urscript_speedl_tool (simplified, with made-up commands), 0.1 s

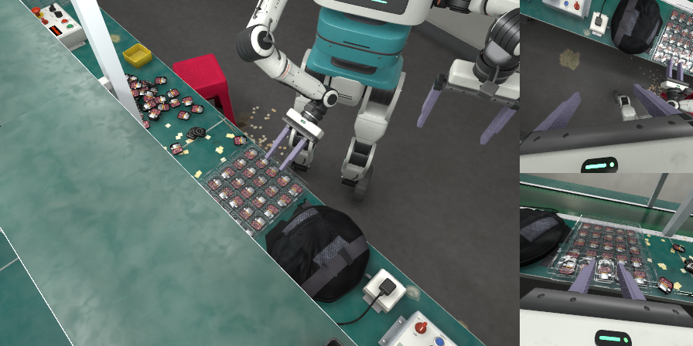R 55 1035 709, -60 53 -60, -71 0 71, 52. L 437 686 560, 0 100 0, -94 0 35, 128. Camera 1086, 0 84 54, 100 0 0

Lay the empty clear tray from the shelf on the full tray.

right: speedl(in_tool([-0.048, 0.002, 0.033, 0.00, 0.00, 0.00]), a=5)
right: rq_move(158)
left: speedl(in_tool([0.000, -0.001, 0.000, 0.00, 0.00, 0.00]), a=5)
left: rq_move(0)
